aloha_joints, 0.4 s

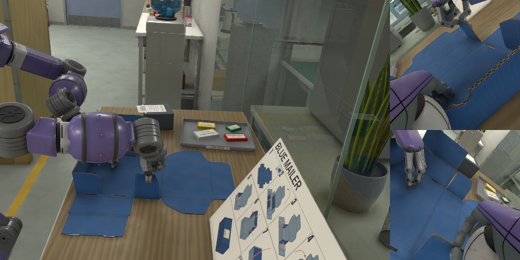R joints 106 21 -73 39 109 -71 -75, 656 -111 64, 5 3 -100, 11 99 3, 0, tips 18 39 103, 19 56 105, 6 44 69, -10 40 61. L joints 90 36 -85 122 26 -83 78, 463 38 16, 1 0 -100, -99 14 -1, 96, tips 16 8 122, 21 -106 124, 4 -107 125, -12 -107 122. Torso joints 384. Base. Camera 715 -982 636, 6 90 -42, 100 -3 8
[1.570, 0.628, -1.486, 2.136, 0.452, -1.456, 1.366, 1.00, 0.016, 0.008, 0.122, 0.021, -0.106, 0.124, 0.004, -0.107, 0.125, -0.012, -0.107, 0.122, 1.843, 0.364, -1.279, 0.679, 1.907, -1.245, -1.315, 0.00, 0.018, 0.039, 0.103, 0.019, 0.056, 0.105, 0.006, 0.044, 0.069, -0.010, 0.040, 0.061, 0.384, 0.000, 0.000, 0.000]

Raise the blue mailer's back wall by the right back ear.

[1.565, 0.622, -1.488, 2.092, 0.503, -1.428, 1.339, 1.00, 0.015, 0.008, 0.123, 0.021, -0.106, 0.124, 0.006, -0.109, 0.127, -0.012, -0.106, 0.121, 1.830, 0.472, -1.333, 0.885, 1.896, -1.114, -1.307, 0.00, 0.019, 0.045, 0.102, 0.021, 0.049, 0.103, 0.007, 0.043, 0.071, -0.010, 0.041, 0.063, 0.384, 0.000, 0.000, 0.000]
